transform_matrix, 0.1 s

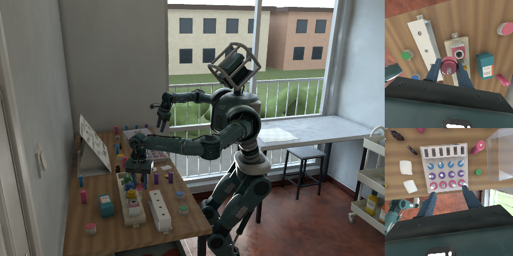R 444 -317 200, 26 -4 -96, 33 -94 13, 62. L 530 382 171, 0 -1 -100, 97 -23 0, 38. Base. Camera 431 1626 853, -9 -94 -32, -100 10 1
right matrix: 0.909 0.326 0.260 0.444 0.347 -0.937 -0.040 -0.317 0.230 0.126 -0.965 0.200; gripper: 0.062
left matrix: 0.226 0.974 -0.004 0.530 0.974 -0.226 -0.010 0.382 -0.010 -0.002 -1.000 0.171; gripper: 0.038
base: 0.000 0.000 0.000

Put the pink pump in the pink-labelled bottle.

right matrix: 0.908 0.327 0.261 0.444 0.348 -0.936 -0.040 -0.317 0.232 0.127 -0.964 0.200
left matrix: -0.183 0.983 0.001 0.548 0.983 0.183 -0.011 0.382 -0.011 -0.001 -1.000 0.171; gripper: 0.023
